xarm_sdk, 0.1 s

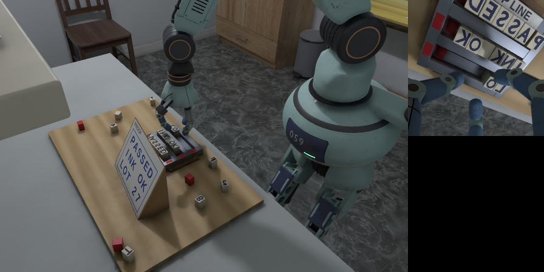R 352 -210 875, 0 -6 -100, -2 -100 6, 39, tips 0 -25 147, 27 17 148, -22 12 146. Base. Camera 723 435 1429, -45 -64 -62, -82 58 0
arm.set_servo_cartesian([351.8, -210.2, 875.2, 176.4, 0.1, -1.2])
arm.set_gripper_position(235)
arm.move_thumb(0.0, -25.2, 146.6)
arm.move_index(27.5, 17.2, 147.8)
arm.move_middle(-22.1, 12.3, 146.1)
base.move(0.0, 0.0, 0.0)

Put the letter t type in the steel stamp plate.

arm.set_servo_cartesian([344.0, -160.5, 880.2, 176.8, -0.2, -0.2])
arm.set_gripper_position(213)
arm.move_thumb(0.0, -25.6, 146.9)
arm.move_index(22.8, 13.3, 146.4)
arm.move_middle(-22.4, 12.6, 146.2)
base.move(0.0, -0.2, 0.0)
